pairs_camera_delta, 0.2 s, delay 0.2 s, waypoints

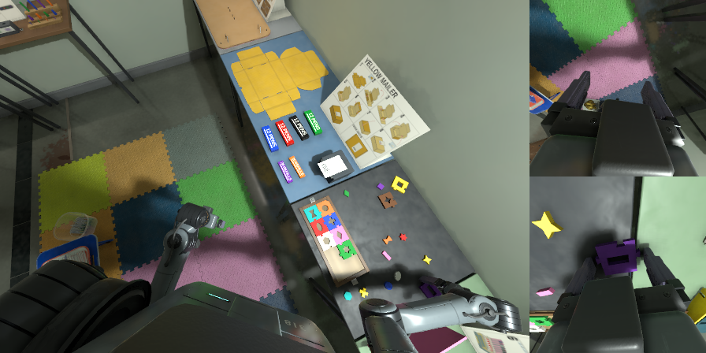R 677 459 707, 0 31 95, 53 80 -26, 89. L -228 189 754, 0 31 95, 96 27 -9, 94. Base. Camera 834, 0 -31 -95

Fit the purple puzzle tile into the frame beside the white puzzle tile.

R: position x=+0 y=+0 z=+0 rotation rx=-0.1 ry=+0.1 rz=+0.2 grip=-23 | L: position x=+0 y=+0 z=+0 | base forward=+0 left=+0 turn_left=+0.0
